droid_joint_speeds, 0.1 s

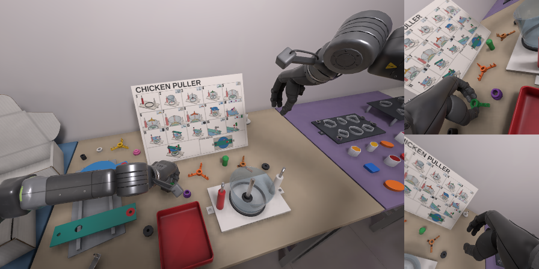R joints 126 46 -109 104 -95 63 -130, 521 -180 286, 5 1 -100, 98 18 5, 24, tips 15 27 125, 24 67 125, 6 66 126, -10 40 66, -21 39 59. L joints 61 53 -81 129 30 -71 68, 408 143 22, 5 -2 -100, -97 24 -5, 17, tips 15 -31 124, 24 -63 125, 6 -63 125, -9 -41 58, -21 -41 53. Torso joints 329. Base. Camera 85 7 549, 75 6 -66, 8 -100 0

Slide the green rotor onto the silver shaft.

[0.00, 0.00, 0.00, -0.01, 0.00, 0.00, -0.01, 0.75, 0.000, 0.000, 0.000, 0.000, 0.000, 0.000, 0.000, 0.000, 0.000, 0.000, 0.000, 0.000, 0.000, 0.000, 0.000, 0.46, -0.25, 0.21, -0.20, 0.74, -0.01, -0.57, 0.98, 0.000, 0.000, 0.000, 0.000, 0.000, 0.000, 0.000, 0.000, 0.000, -0.010, -0.008, -0.003, -0.003, -0.008, -0.018, 0.000, 0.000, 0.000, 0.00]
